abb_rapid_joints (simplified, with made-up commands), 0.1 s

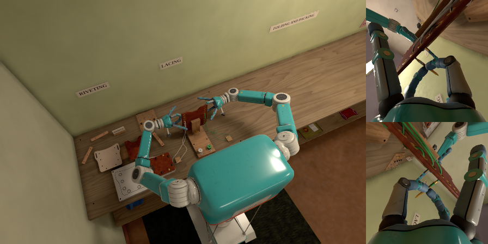R joints 62 50 -72 82 -8 45 78, 512 -73 191, 1 99 -14, 1 14 99, 0, tips 0 -6 111, 91 0 113, 0 7 111, -91 0 113. L joints 42 35 -31 80 125 -62 -74, 513 80 190, 0 -99 -14, 0 14 -99, 0, tips 0 6 111, 92 0 113, 0 -7 111, -91 0 113. Torso joints 522. Base. Camera -244 330 1379, 51 -17 -84, -40 -92 -5
T_ROB_R: MoveAbsJ [62.0,50.1,-72.5,81.6,-8.0,44.9,78.0], v10, fine, tool0;
T_ROB_R: g_MoveTo 0.0;
T_ROB_R: Set_thumb [0.0,-6.0,111.1];
T_ROB_R: Set_index [90.9,0.0,112.6];
T_ROB_R: Set_middle [0.0,6.7,111.2];
T_ROB_R: Set_ring [-90.9,0.0,112.8];
T_ROB_L: MoveAbsJ [41.7,34.7,-31.0,79.7,124.8,-61.6,-74.1], v10, fine, tool0;
T_ROB_L: g_MoveTo 0.0;
T_ROB_L: Set_thumb [0.0,5.9,111.1];
T_ROB_L: Set_index [91.7,0.0,112.6];
T_ROB_L: Set_middle [0.0,-7.0,111.1];
T_ROB_L: Set_ring [-90.8,0.0,113.0];
Set_torso [521.7];
Set_base [0.0,0.0,0.0];

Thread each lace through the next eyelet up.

T_ROB_R: MoveAbsJ [61.4,51.3,-72.4,84.5,-8.1,43.4,77.8], v150, fine, tool0;
T_ROB_R: Set_thumb [0.0,-5.0,110.2];
T_ROB_R: Set_index [91.0,0.0,112.5];
T_ROB_R: Set_middle [0.0,4.5,109.6];
T_ROB_R: Set_ring [-90.3,0.0,113.4];
T_ROB_L: MoveAbsJ [40.4,35.5,-30.9,82.5,124.4,-60.7,-73.0], v150, fine, tool0;
T_ROB_L: Set_thumb [0.0,4.9,110.4];
T_ROB_L: Set_index [93.9,0.0,110.4];
T_ROB_L: Set_middle [0.0,-5.0,109.6];
T_ROB_L: Set_ring [-91.5,0.0,112.4];
Set_base [0.2,0.0,0.0];
